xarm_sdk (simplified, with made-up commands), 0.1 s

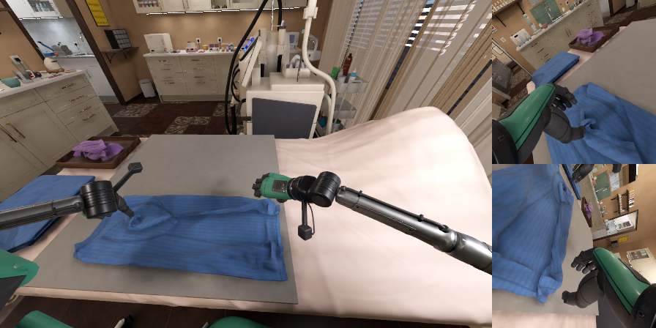R 488 48 873, 47 11 -88, 2 99 13, 54, tips 15 13 124, 21 81 125, 4 81 126, -13 82 122, -27 83 109. L 319 497 876, 19 8 -98, -11 -99 -10, 49, tips 15 -15 124, 21 -79 125, 4 -79 125, -13 -79 122, -27 -81 109. Base. Head 15 35. Camera 132 23 1325, 73 21 -65, 26 -97 -3
right.set_servo_cartesian([487.8, 48.5, 873.5, 171.4, 27.4, 175.0])
right.set_gripper_position(474)
right.move_thumb(14.9, 12.7, 124.4)
right.move_index(21.2, 81.3, 125.4)
right.move_middle(4.2, 81.4, 125.6)
right.move_ring(-12.7, 81.7, 121.7)
right.move_little(-27.4, 83.3, 109.3)
left.set_servo_cartesian([318.6, 496.9, 876.5, -174.0, -10.4, -7.7])
left.set_gripper_position(432)
left.move_thumb(15.0, -15.2, 124.3)
left.move_index(21.0, -78.8, 125.2)
left.move_middle(3.9, -79.1, 125.2)
left.move_ring(-12.6, -78.9, 121.6)
left.move_little(-27.1, -80.8, 109.2)
base.move(0.0, 0.0, 0.0)
head.move(15.0, 35.0)

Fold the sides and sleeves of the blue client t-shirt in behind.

right.set_servo_cartesian([489.4, 49.9, 874.4, 171.2, 23.3, 168.6])
right.set_gripper_position(457)
right.move_thumb(14.9, 13.3, 124.4)
right.move_index(21.2, 79.8, 125.4)
right.move_middle(4.2, 79.9, 125.7)
right.move_ring(-12.8, 80.3, 121.7)
left.set_servo_cartesian([323.1, 498.7, 876.8, -174.1, -8.8, -16.7])
left.set_gripper_position(390)
left.move_thumb(15.0, -17.8, 124.3)
left.move_index(21.0, -76.8, 125.2)
left.move_middle(3.8, -78.1, 125.1)
left.move_ring(-12.7, -77.6, 121.6)
left.move_little(-27.1, -79.4, 109.3)
